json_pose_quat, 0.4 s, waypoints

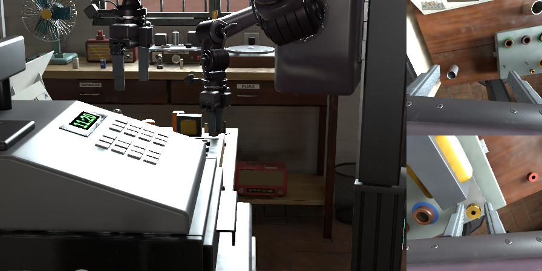R 376 -249 80, -1 1 -100, -15 -99 0, 31. L 409 250 313, 0 0 -100, -2 -100 0, 110. Base. Camera -175 1540 561, 30 -92 -26, -95 -31 0
{"right": {"position": [0.376, -0.249, 0.080], "rotation": [0.003, -0.997, 0.074, 0.003], "gripper": 0.031}, "left": {"position": [0.409, 0.250, 0.313], "rotation": [0.001, -1.000, 0.009, 0.000], "gripper": 0.110}, "base": [0.000, 0.000, 0.000]}

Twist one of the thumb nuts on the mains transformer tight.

{"right": {"position": [0.376, -0.248, 0.080], "rotation": [0.001, -0.959, -0.283, 0.005]}}
